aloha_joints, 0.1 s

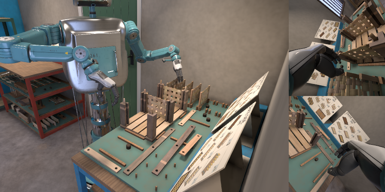R joints 88 43 -92 112 60 -56 42, 478 -102 279, 0 0 -100, 82 58 0, 50, tips 15 14 125, 21 79 126, 4 79 126. L joints -33 29 54 120 77 -70 -57, 278 497 209, 26 16 -95, -85 50 -15, 26, tips 15 -27 124, 23 -67 125, 6 -68 125. Torso joints 420. Base. Camera 1197 -357 655, -77 48 -43, 52 86 2
[-0.573, 0.514, 0.943, 2.100, 1.335, -1.226, -0.994, 0.27, 0.015, -0.027, 0.124, 0.023, -0.067, 0.125, 0.006, -0.068, 0.125, 1.532, 0.748, -1.611, 1.958, 1.055, -0.986, 0.739, 0.52, 0.015, 0.014, 0.125, 0.021, 0.079, 0.126, 0.004, 0.079, 0.126, 0.420, 0.000, 0.000, 0.000]

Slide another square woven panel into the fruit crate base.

[-0.560, 0.512, 0.963, 2.089, 1.254, -1.223, -0.821, 0.27, 0.015, -0.027, 0.124, 0.024, -0.067, 0.125, 0.006, -0.068, 0.125, 1.532, 0.748, -1.611, 1.958, 1.055, -0.986, 0.739, 0.52, 0.015, 0.014, 0.125, 0.021, 0.079, 0.126, 0.005, 0.079, 0.126, 0.420, 0.000, 0.000, 0.000]
